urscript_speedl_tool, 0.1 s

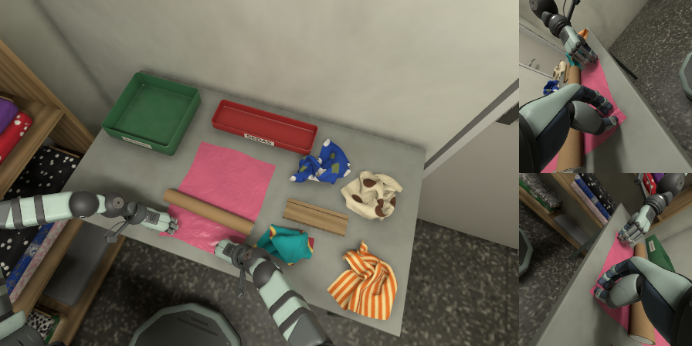R -104 946 149, -1 100 1, -87 -1 50, 7, tips 13 32 102, 17 49 104, 3 53 104, -10 49 103. L -301 945 231, 1 100 1, -99 1 16, 13, tips 13 -29 103, 17 -55 105, 4 -54 105, -10 -51 102. Base. Camera 957, -1 91 41, 100 1 0

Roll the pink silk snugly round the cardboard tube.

speedl(in_tool([0.000, 0.000, 0.000, 0.00, 0.00, 0.00]), a=5) # right
rq_move(208) # right
set_thumb([-0.001, -0.012, 0.006]) # right
set_index([0.009, 0.023, 0.007]) # right
set_middle([0.000, 0.017, 0.006]) # right
set_ring([0.000, 0.021, 0.000]) # right
speedl(in_tool([0.000, 0.000, 0.000, 0.00, 0.00, 0.00]), a=5) # left
rq_move(203) # left
set_thumb([-0.001, 0.012, 0.004]) # left
set_index([0.000, 0.000, 0.000]) # left
set_middle([-0.010, -0.003, 0.011]) # left
set_ring([0.000, -0.016, 0.000]) # left
set_base([0.000, 0.000, 0.00])
